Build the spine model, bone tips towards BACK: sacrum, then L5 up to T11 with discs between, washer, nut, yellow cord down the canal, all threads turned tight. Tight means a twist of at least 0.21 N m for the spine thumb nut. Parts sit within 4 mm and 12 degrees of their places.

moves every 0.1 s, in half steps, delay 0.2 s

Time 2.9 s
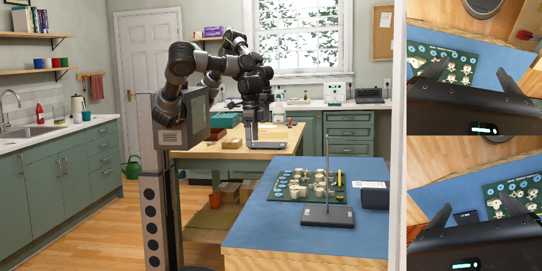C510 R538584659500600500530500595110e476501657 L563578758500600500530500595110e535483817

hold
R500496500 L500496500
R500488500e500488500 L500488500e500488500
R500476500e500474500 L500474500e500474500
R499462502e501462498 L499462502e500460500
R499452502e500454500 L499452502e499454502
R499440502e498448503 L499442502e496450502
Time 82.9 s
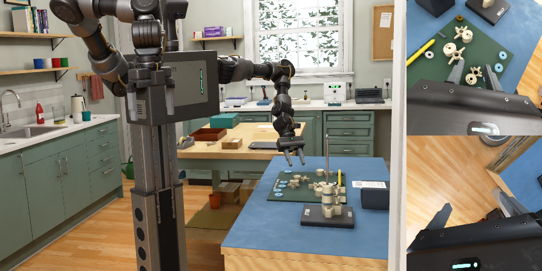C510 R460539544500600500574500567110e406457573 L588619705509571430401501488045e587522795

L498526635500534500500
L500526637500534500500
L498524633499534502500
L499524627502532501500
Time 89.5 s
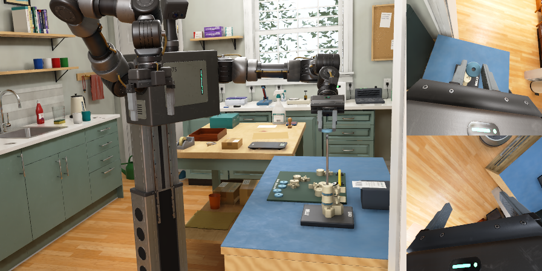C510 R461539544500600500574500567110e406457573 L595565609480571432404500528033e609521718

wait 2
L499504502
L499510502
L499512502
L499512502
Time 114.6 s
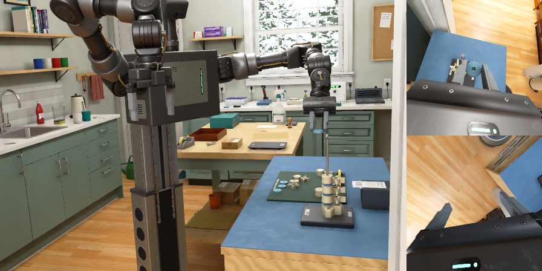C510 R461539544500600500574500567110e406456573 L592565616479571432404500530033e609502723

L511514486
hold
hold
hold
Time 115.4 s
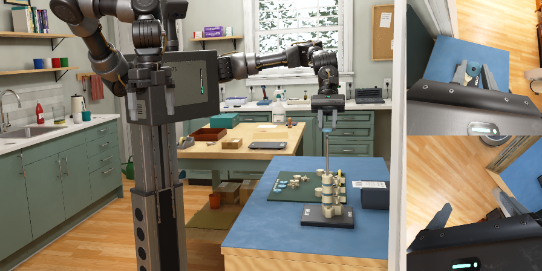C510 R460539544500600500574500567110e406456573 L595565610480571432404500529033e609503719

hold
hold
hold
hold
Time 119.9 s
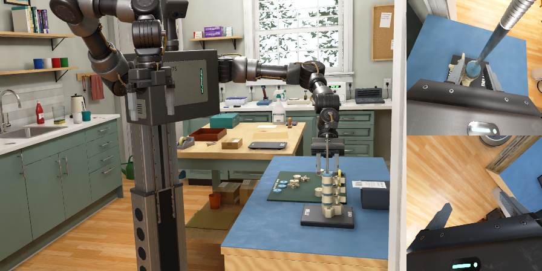C510 R461539544500600500574500567110e406456572 L595603610480571432404500529045e608525714

L519474583
L523506599
L522542608
L523568611
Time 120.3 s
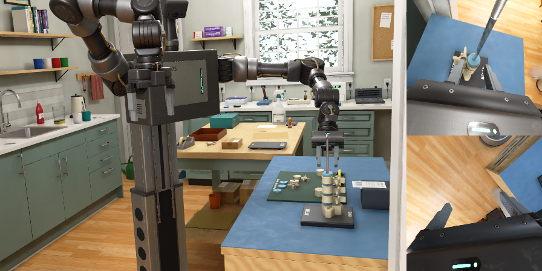C510 R461539544500600500574500567110e406456572 L598597622480571432404500529045e610522729

L524576609500500500540
L522578608500500500540
L521576607500500500538
L519574606
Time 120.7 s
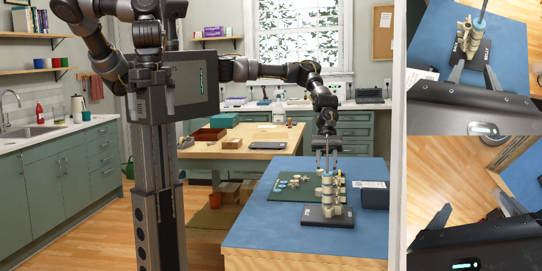C510 R461539544500600500574500567110e406456572 L603610643480571432404500529055e609528745

L519568599
L515554578e489512536
L511538554
L507518526
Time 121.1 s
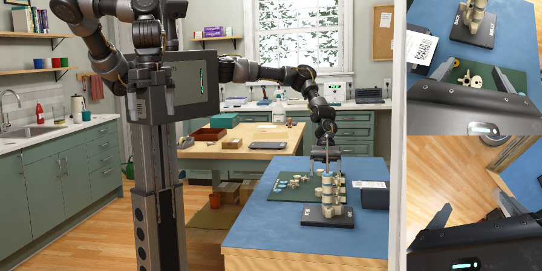C510 R461538544500600500574500567110e406456572 L607623662480570432404500529086e606532756

L502506508
hold
hold
hold
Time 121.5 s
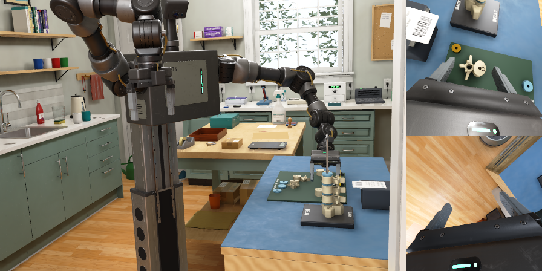C510 R461539544500600500574500567110e406456572 L609627667480570432404500529086e606532757

L499516494
L497532486
L494546482
L496546483
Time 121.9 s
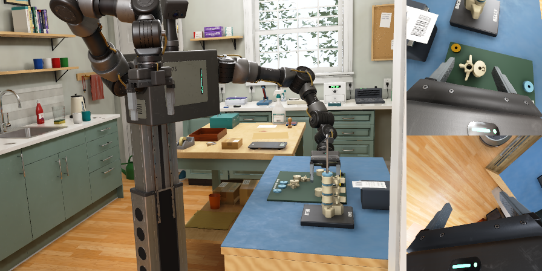C510 R461538544500600500574500567110e406456572 L608630666480571432404500529086e606534755

L497538489
L499526494
L500514500
hold
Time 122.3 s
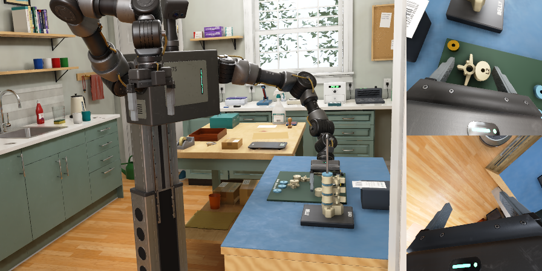C510 R461539544500600500574500567110e406456572 L608637664480571432404500529086e606539751

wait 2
L498500499500500500460
L500500500500500500460
L500500500500500500460
L500498500500500500460
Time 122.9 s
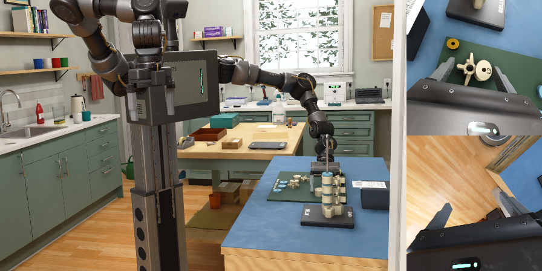C510 R461539544500600500574500567110e406456572 L607638664480571432404500529081e606540750

L500498500500500500490
L500498500500500500490
L500496500500500500490
L498480499
L499458494
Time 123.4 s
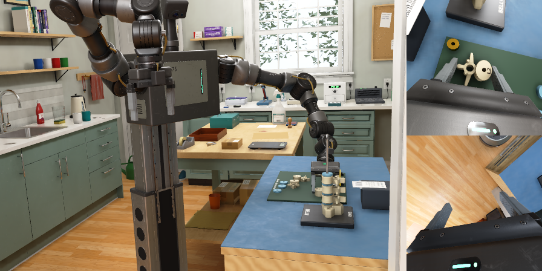C510 R461539544500600500574500567110e406456572 L608638664480571432404500529074e606540750

L498426480
L495404462
L492392441
L490392428e514446473
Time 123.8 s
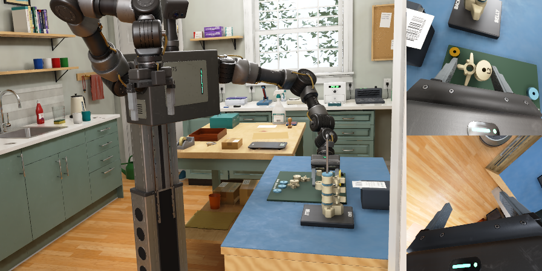C510 R461538544500600500574500567110e406456572 L607626660480570432404500528074e607533753

L490392421
L491394424
L491390424
L492388429
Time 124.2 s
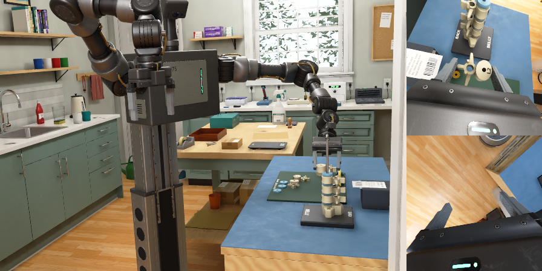C510 R461539544500600500574500567110e406456572 L605605646480571432404500529074e609523747

L491384435
L492380441
L492378445e501438465
L493380446e498436461
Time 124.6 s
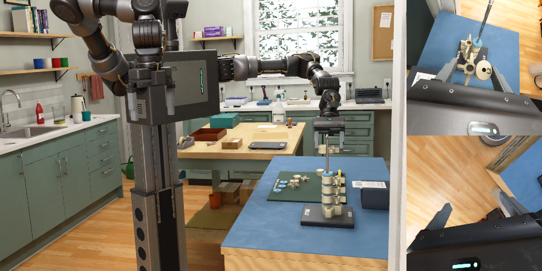C510 R461539544500600500574500567110e406456572 L604583633480571432404500528074e610513740

L493404439e497444448
L491432431
L490466421
L490490418
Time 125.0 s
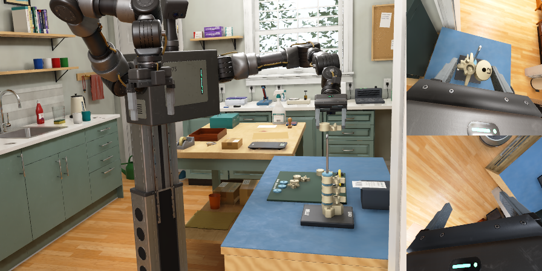C510 R461538544500600500574500567110e406456572 L602565623480571432404500529074e610504734

L493508435
L496514457
L499510483
L499504497
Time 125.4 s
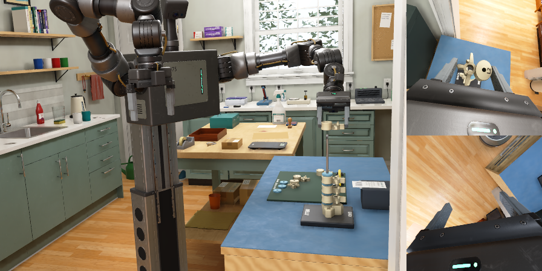C510 R461539544500600500574500567110e406456572 L600563609480571432404500529074e609502720

L501500503
hold
hold
hold
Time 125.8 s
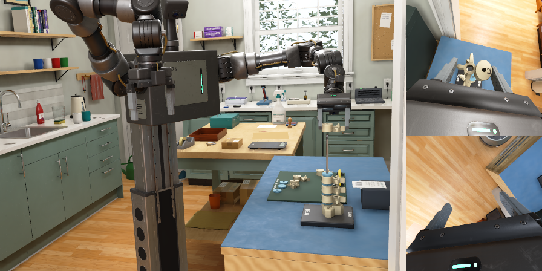C510 R461538544500600500574500567110e406456572 L600564608480571432404500529074e608503717

hold
L500500500
hold
hold
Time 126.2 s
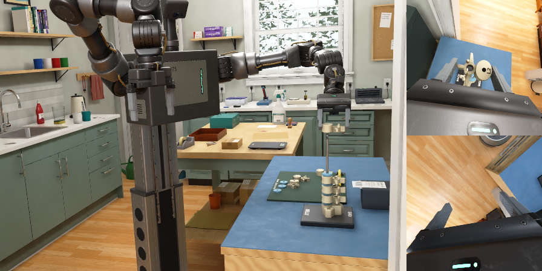C510 R461539544500600500574500567110e406456572 L600564608480571432404500529074e608503717

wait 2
L500502500
L499506502
L499510502
L499512502
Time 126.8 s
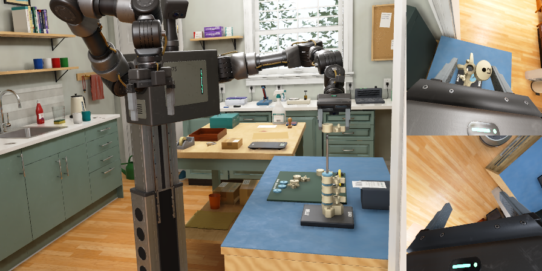C510 R461539544500600500574500567110e406456572 L600564608480571432404500529074e608503717

L500512500
L500512500
L500512500
L500512500
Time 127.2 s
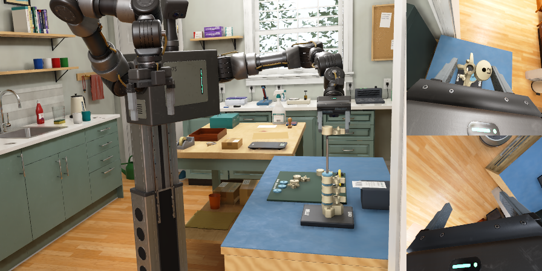C510 R461539544500600500574500567110e406456572 L600567608480571432404500529074e608505717

L499512502
L499512502
L499512502
L500510500
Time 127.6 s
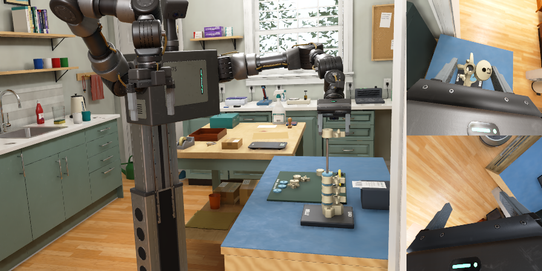C510 R461539544500600500574500567110e406456572 L600569608480571432404500529074e609506717

L500508500
hold
hold
hold
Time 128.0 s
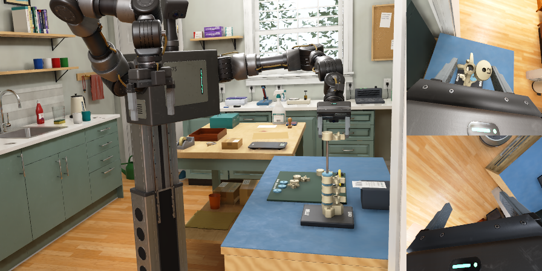C510 R461539544500600500574500567110e406456572 L600571608480571432404500529074e609507717

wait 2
L500522500
L500548500
L498580499
L500598500
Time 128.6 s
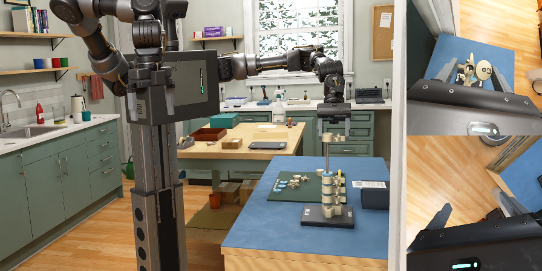C510 R460539544500600500574500567110e406456572 L600575608480571432404500529074e609510716

L500606500
L500596500e495552485
L500570500
L499542502500500500518
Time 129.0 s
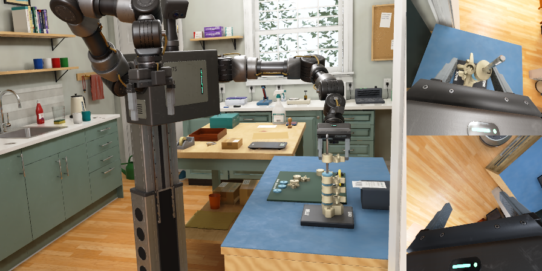C510 R461539544500600500574500567110e406456572 L600594608480571432404500529074e608521713

L499518502
hold
hold
L500500500
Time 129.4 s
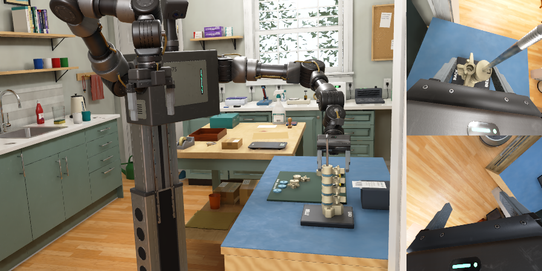C510 R461539544500600500574500567110e406456572 L600600608479571432404500529092e608524712

hold
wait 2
L505492522
L511488547
L506492586
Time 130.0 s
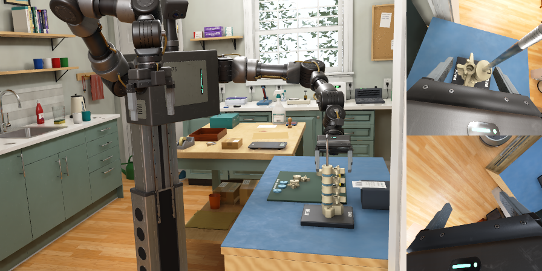C510 R461539544500600500574500567110e406456572 L600600609479571432404500529092e608524713

L491502612500504500500
L467524625500506500500
L444542621500510500500
L431556615500510500500e493518590
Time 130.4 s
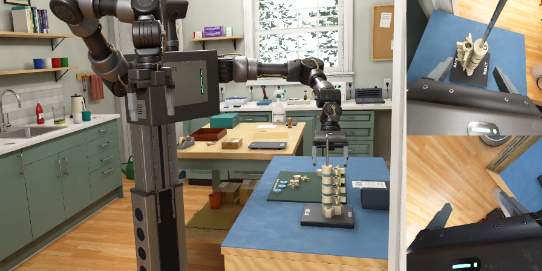C510 R461539544500600500574500567110e406456572 L599600628479571432405500530092e610523732

L429556611500510500460
L430558612500510500460
L429558614502510501460
L431556615499510502460
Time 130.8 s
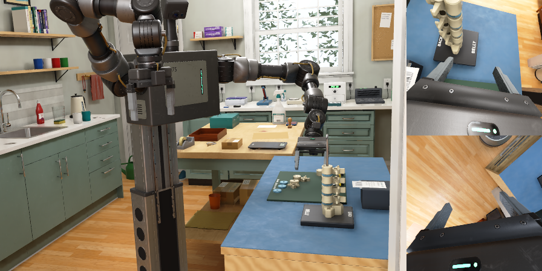C510 R461539544500600500574500567110e406457573 L588610648475571434407501536092e609526745

L430556617499512502469
L433554611500510500500e475516567
L436552604502510501500
L447542582502508501500
